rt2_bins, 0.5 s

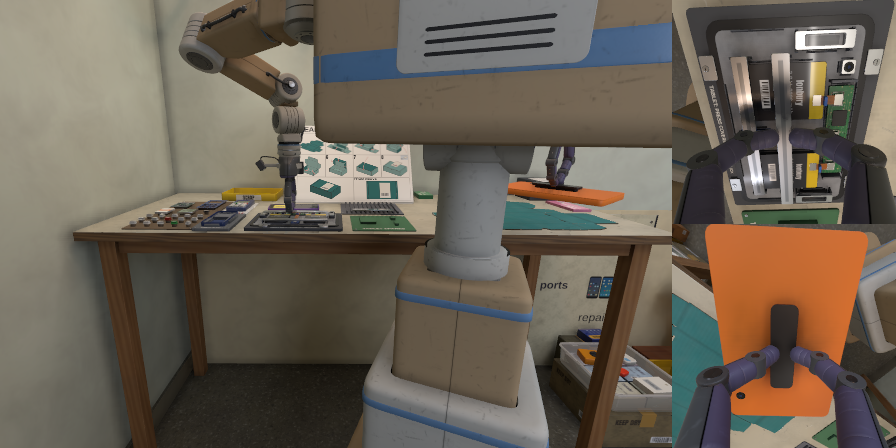R 333 -165 939, 0 0 -100, -87 50 0, 10, tips 0 -13 144, 0 14 145. L 223 449 831, 0 0 -100, 92 40 0, 8, tips 0 13 130, 0 -12 131. Base. Camera -552 -9 1029, 89 38 -25, 39 -92 1

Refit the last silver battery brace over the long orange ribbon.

0 128 128 128 128 128 128 255 128 128 128 128 128 128 129 128 125 128 128 128 255 128 128 128 128 128 128 128 128 128
